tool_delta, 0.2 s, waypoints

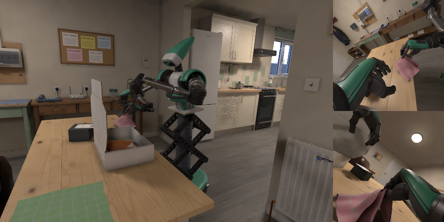R -297 314 1319, -66 60 -45, -50 -80 -34, 0, tips 14 40 125, 20 51 126, 4 50 125, -13 47 122, -28 49 109. L -229 219 1156, -3 98 21, 81 15 -56, 41, tips 15 -19 124, 21 -75 125, 4 -75 125, -13 -75 122, -27 -77 110. Base. Camera 1205, 1 21 98, 100 -3 0

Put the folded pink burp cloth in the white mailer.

R494529489507499499500t503521492i499487495m501495498r500500500l500500500 L493492485494507511501t500500500i500500500m500500500r500500500l500500500 B500500500
